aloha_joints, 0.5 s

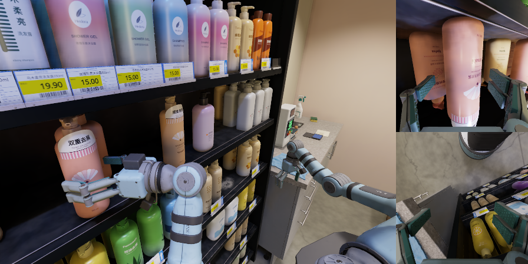R joints 68 0 46 0 -114 0, 552 -211 927, 0 0 -100, 0 100 0, 120. L joints 61 73 104 12 -93 28, 357 658 1351, 53 85 -7, -85 53 0, 107. Torso joints 303. Camera -61 560 1598, 86 -34 -39, -37 -93 -1
[1.072, 1.265, 1.817, 0.218, -1.616, 0.481, 0.89, 1.186, 0.001, 0.801, 0.001, -1.987, 0.000, 1.00, 0.303]

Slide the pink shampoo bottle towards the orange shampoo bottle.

[1.125, 1.246, 1.697, 0.271, -1.558, 0.402, 0.89, 1.186, 0.000, 0.801, 0.000, -1.987, 0.000, 1.00, 0.303]
